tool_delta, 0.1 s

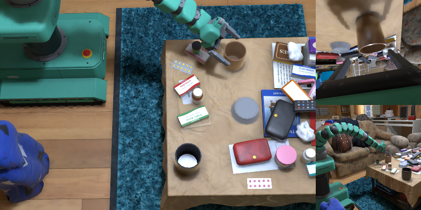R 226 1506 847, 71 64 -28, 37 0 93, 110. Camera 1633, -3 92 38, 100 3 0

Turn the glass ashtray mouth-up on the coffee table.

R497495501501496501500
